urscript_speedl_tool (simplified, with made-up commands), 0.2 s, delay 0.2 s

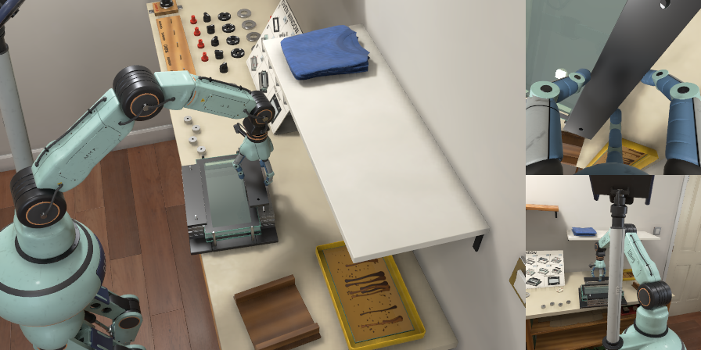R -62 1374 1290, -6 100 0, 98 6 17, 71, tips 0 -41 149, 37 26 148, -36 26 148. Base. Camera 1491, -2 73 68, 100 3 0

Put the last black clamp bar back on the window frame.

speedl(in_tool([-0.005, 0.011, 0.038, 0.00, 0.00, 0.00]), a=5)
rq_move(155)
set_thumb([0.000, 0.000, 0.000])
set_index([0.000, 0.000, 0.000])
set_middle([0.000, 0.000, 0.000])
set_base([0.000, 0.000, 0.00])
